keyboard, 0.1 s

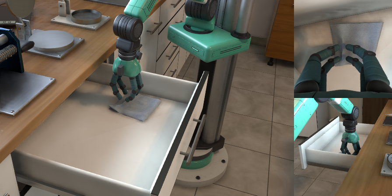R -37 662 1022, 0 100 0, 89 0 -46, 13, tips 18 -15 146, 18 14 146, -18 15 146, -18 -15 146. Camera 1433, 3 55 84, 100 -5 0

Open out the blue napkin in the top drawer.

> x1 thumb 0 -4 1 index 0 5 2 middle 0 5 2 ring 0 -5 2
